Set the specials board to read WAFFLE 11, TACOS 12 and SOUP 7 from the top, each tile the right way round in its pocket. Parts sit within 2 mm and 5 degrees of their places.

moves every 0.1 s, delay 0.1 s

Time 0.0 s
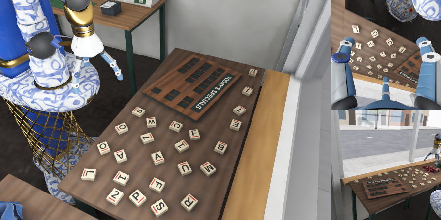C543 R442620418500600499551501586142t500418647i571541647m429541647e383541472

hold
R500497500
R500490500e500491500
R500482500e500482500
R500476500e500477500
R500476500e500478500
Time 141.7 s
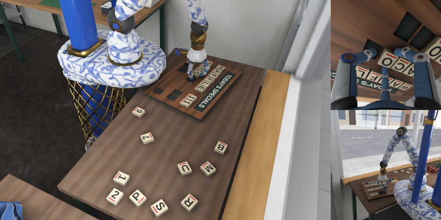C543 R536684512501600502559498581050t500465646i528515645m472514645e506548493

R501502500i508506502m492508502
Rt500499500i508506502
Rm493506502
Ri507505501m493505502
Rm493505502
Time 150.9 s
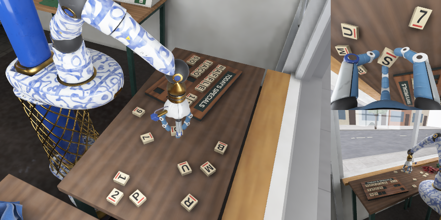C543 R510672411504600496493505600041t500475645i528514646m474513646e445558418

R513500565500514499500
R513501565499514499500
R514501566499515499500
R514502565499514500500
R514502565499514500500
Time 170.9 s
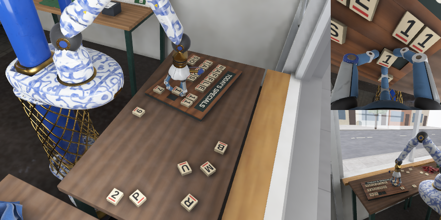C543 R514683479501600508441507419041t500474645i526512646m472512646e468554474

R500503503493500499500t500491501i504505500m498505500
Rt500488502i507507501m495507501
Ri507506501m494507501
Ri507505501m493507502
Ri506504501m493507502
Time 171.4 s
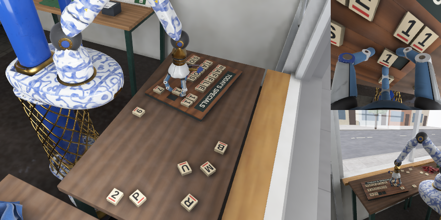C543 R514684480502600500441501419056t500463647i531518646m470516645e467554481

Rt500498500i505503501m493506502
Rm493506502
Ri503502501m493506502
R499502500500500500500m493505502
R499498500i502501501
R499492500t500501500m493504502
R498484495500501500500i499499500m496502501
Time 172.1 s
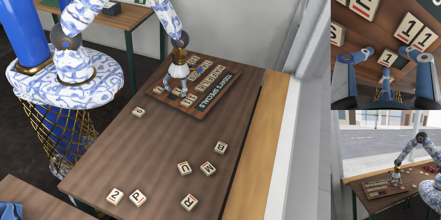C543 R514683480501600500441501419066t500460647i536522647m465522647e467554482

R495479489500504500500i497498499m503497499
R490481477500508500500
R485487465500511500500m504496499
R481492453500515500500e489489476
R477494444500519501500
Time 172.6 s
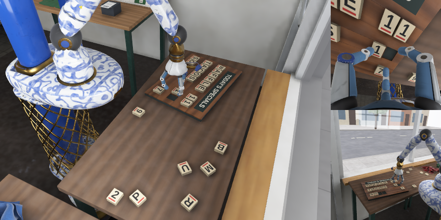C543 R510675471502600500433501425064t500461647i534520647m465521647e460548478

R475495439500520501500m501500500
R474497439500520501500
R474498439500520500500
R474498439500520500500
R474498438500520501500
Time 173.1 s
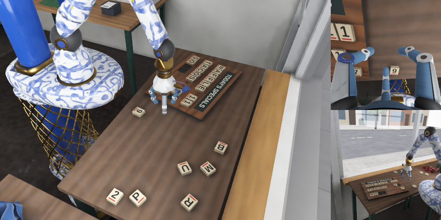C543 R497673440501600500411501454063t500461647i534520647m466520647e455544463

R474499438500521501500
R475501439499521501500
R474502438499520501500
R475502438499520500500
R474503439500520500500e498511466
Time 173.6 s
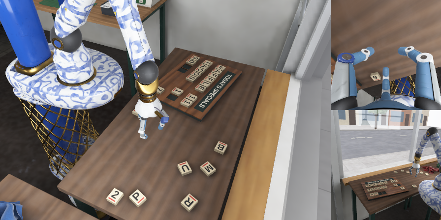C543 R483673407500600500401500490063t500461647i534520647m466520647e454546448

R474504438500520500500e498514465
R475504439499520500500e499517466
R475505439499521500500
R474505439499520500500
R477506445500518500500
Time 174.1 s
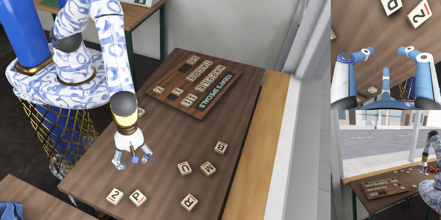C543 R470675375500600500404500527063t500461647i534520647m466520647e453554429

R480505453500515500500
R486503466499511500500
R491502478499507500500
R496501489499504500500
R498500496
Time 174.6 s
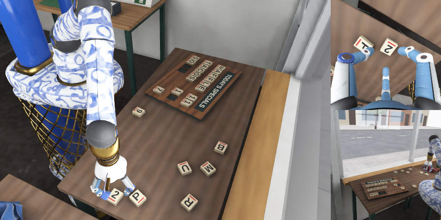C543 R460677353500600501413500549063t500461647i534520647m466520647e452565416

hold
hold
R501510497
R502519495500499500500
R501521496
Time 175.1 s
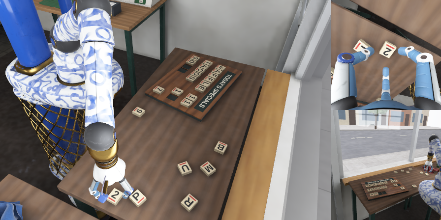C543 R460679351500600500414500551063t500461647i534520647m466520647e452566415

R500517499t500503500i498498500m503498500
R500513500t500509500i493496500m508495500
R500508500t500512500i490494500m511494500
R500504500t500502499i498499499m503498499
Rt500505498i494496498m507496497
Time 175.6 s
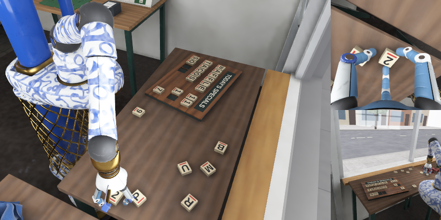C543 R460687350500600500413500550049t500469647i529517647m472516647e453571412

Rt500504498i493496498m507496497
hold
hold
R500499500
R500493500
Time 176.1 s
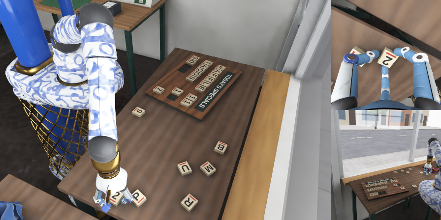C543 R460687350500600500413500550041t500474645i528513646m474513646e453572412

R500487501500499500500
R502482505500495500500
R504479511500488500500
R508478521500477499500
R512479530501467499500
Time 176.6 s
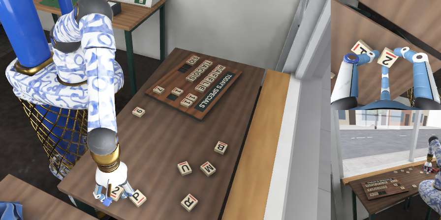C543 R461680352500600500410500543041t500475645i528513646m473513646e452566415

R515485539501458499500
R517492545501451499500
R518495548502447500500
R518495548502446500500e490483515
R519496548502446500500
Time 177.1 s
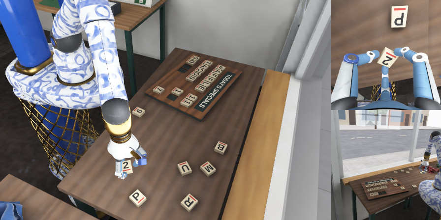C543 R469674373501600502406501467041t500475645i528513646m473513646e448553426

R519496548502447500500
R519497548502448500500
R519498548502447500500
R518499548502447501500
R519499548502447501500
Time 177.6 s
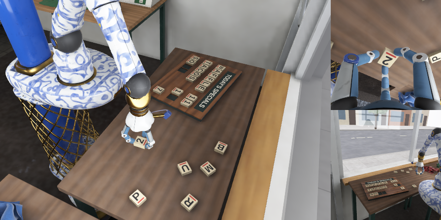C543 R479672398498600503475503403041t500475645i528513646m473513646e446546434

R519499548502447502500
R519500548502448502500
R519501549501447501500
R518501548501447501500
R518501548500447501500e509501511
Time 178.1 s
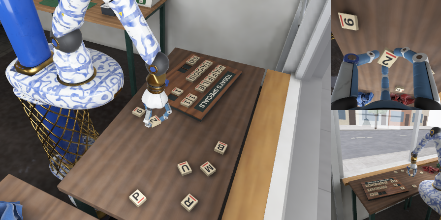C543 R489672424492600500566505425041t500475645i528513646m473513646e449544443

R518503548500448501500
R518503548500448501500
R518503548500448501500
R519503548499448501500
R518504547499449501500
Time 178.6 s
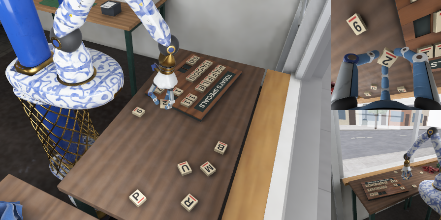C543 R499673449494599492599507512041t500475645i528513646m473513646e455546450

R515504542499455500500
R512503534500462500500
R508502523500474500500
R506501514500484500500
R503500507500492499500
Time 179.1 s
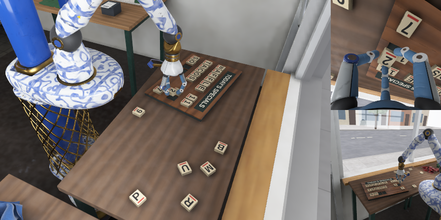C543 R506675469501599488564509576041t500475645i528513646m473513646e461549456

hold
R499500500
hold
hold
hold
hold
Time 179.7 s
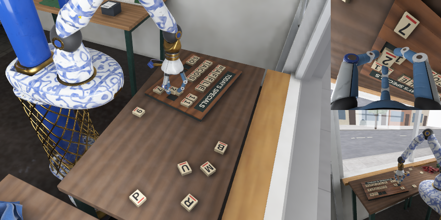C543 R507675471502599488558509581041t500475645i528513646m473513646e461549457

hold
R500510498501500501500
R499520497501501502500
R500519498501501502500
R500512499
R499506500
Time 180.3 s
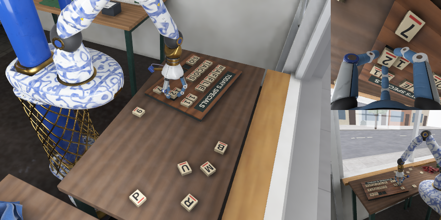C543 R507681470500599489559509580041t500475645i528513646m473513646e465553456

R499502501
R499500503
R500500504501500500500
R500501503505500501500
R500503500508500501500
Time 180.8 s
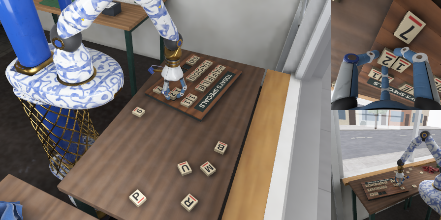C543 R507683471500599489559509580041t500475645i527513646m473512646e466554456

R500503497508500501500t500497501i498502499m504501499
R500503498507500501500t500491501i503505500m498505500
R500502498t500487502i507507501m494507501
Ri507506501m493508501
Rt500494501i506505501m492508502
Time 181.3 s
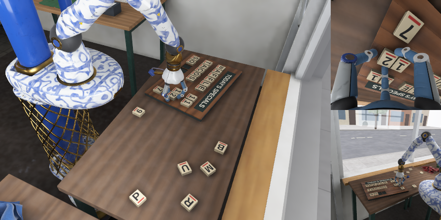C543 R507684470498600501559500581049t500467646i529516646m472513645e466556448

Rt500496500m492507501
Rt500497500i503502500m493507502
Rt500497500m493506502
Rt500499500i502501500
Rt500501500i499500500m494505502
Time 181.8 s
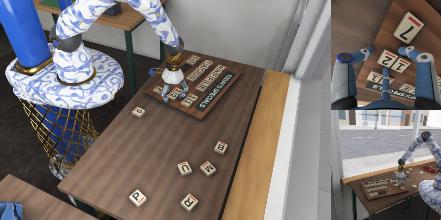C543 R507684470499600501559500581063t500460647i535521647m467519646e466556447

R501498500i499499500m494505502
R500492500i498499500m494505502
R500485496i499499500
R501480489500501500500m502498500
R502481477500504500500m504496499
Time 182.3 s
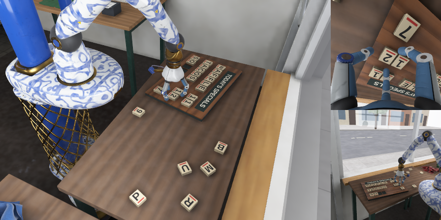C543 R507680469498600501559500581067t500461647i534520647m461524648e463554447

R504485465500506500500
R505490452500508500500m503497499
R505493442500509500500e486503472
R506495436500510500500e487506470
R506497434500511500500e489509472
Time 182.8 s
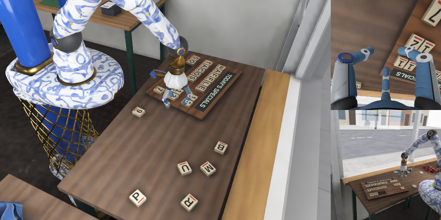C543 R509673446499600501569500572063t500461647i534520647m466520647e455551437

R506499435499511500500e491511474
R506500435499511500500
R506502435499511499500
R506504435499511499500
R506506435499511499500
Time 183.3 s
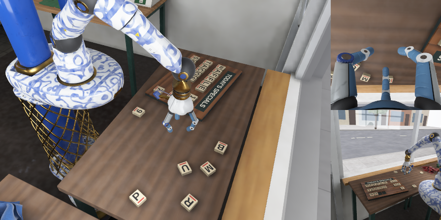C543 R512673412499600501582500557063t500461647i534520647m466519647e451558422

R506507435499511500500
R506507441499510500500
R505507450499508499500
R504506463499506499500
R503504476498504500500
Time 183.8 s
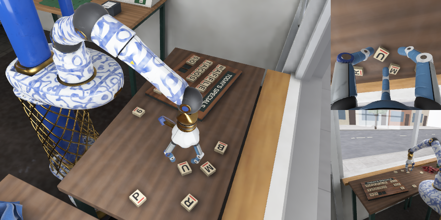C543 R515677381500600501591500542063t500461647i534520647m466519647e452571411

R502502487
R501500496499501499500
hold
R500499501500500500500
hold
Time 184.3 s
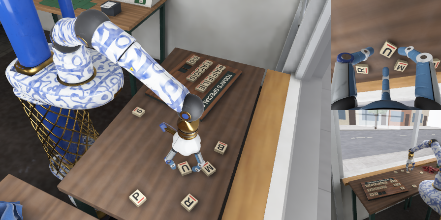C543 R515677376500600500592500539063t500461647i534520647m466519647e452575409

hold
R499506501
R497515503500501500500
R496520503
R498519501500501500500
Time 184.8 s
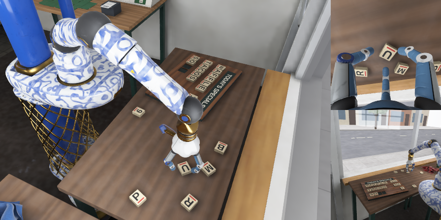C543 R514681377500600500592500539063t500461647i534520647m466519647e453576409

R499515500t500506500i495497500m505497500
R500510500t500512500i490494500m510494500
R500505500t500512500i490494500m510494500
R500502500t500503499i496497499m504498499
Rt500502499i494497498m506497498
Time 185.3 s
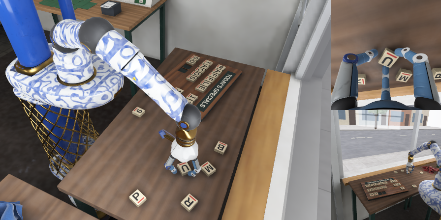C543 R514687377500600500592500538045t500472647i528515647m473515647e454579408

Ri493497497
Rt500505499i491496498m509496498
hold
R500498500
R500493500
R500487501
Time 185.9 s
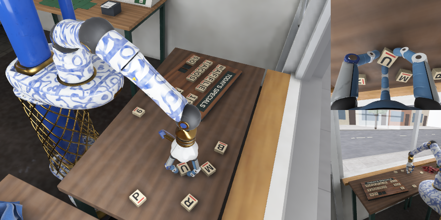C543 R514687377500600500592500538040t500475645i527512646m473512646e454579408

R500482507500499500500
R501479515500498500500
R502478529499497500500
R503479542499496501500
R505484555499495501500e501474522
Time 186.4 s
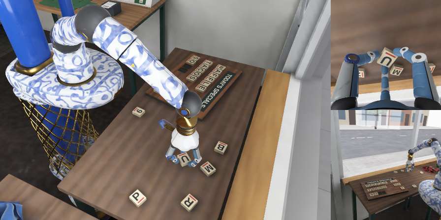C543 R515678384500600499592500540040t500476645i527512647m473512646e453571412

R506491564499493501500
R505495567499493501500
R505495568499493501500
R505495567499493500500
R505497567499493500500
